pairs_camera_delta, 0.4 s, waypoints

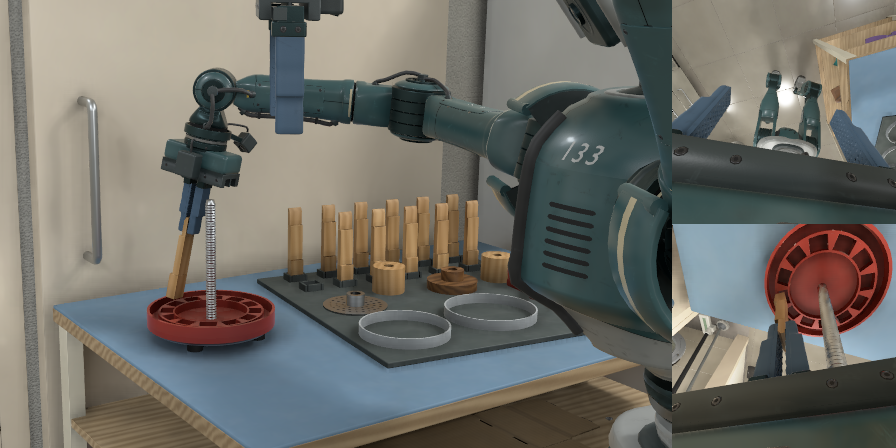R -221 1 1550, -21 96 19, 87 27 -42, 6. L -41 -94 838, -2 98 22, -10 -22 97, 110. Base. Camera 508, 2 -98 -22

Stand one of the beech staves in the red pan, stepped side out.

R: position x=+0 y=+6 z=+0 rotation rx=-0.1 ry=-0.1 rz=+0.3 grip=-6 | L: position x=+0 y=+0 z=+0 | base forward=+0 left=+0 turn_left=+0.0
